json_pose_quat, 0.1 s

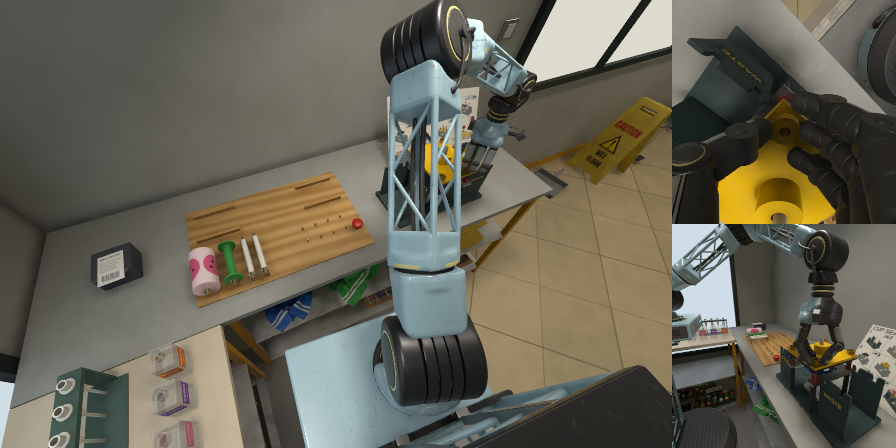R 573 -529 226, -1 0 -100, -70 72 0, 23, tips 0 -23 176, 30 14 176, 0 23 178, -30 15 176. Base. Head -19 53. Camera 11 179 889, 57 -20 -80, -33 -94 0
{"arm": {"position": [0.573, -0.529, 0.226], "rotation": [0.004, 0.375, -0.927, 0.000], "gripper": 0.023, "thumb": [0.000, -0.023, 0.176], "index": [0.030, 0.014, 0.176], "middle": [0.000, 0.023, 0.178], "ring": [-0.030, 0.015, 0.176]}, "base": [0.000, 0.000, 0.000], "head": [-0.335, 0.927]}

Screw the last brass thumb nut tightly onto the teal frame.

{"arm": {"position": [0.571, -0.530, 0.227], "rotation": [0.004, 0.259, -0.966, 0.000], "gripper": 0.008, "thumb": [0.000, -0.018, 0.174], "index": [0.030, 0.015, 0.176], "middle": [0.000, 0.018, 0.176]}}
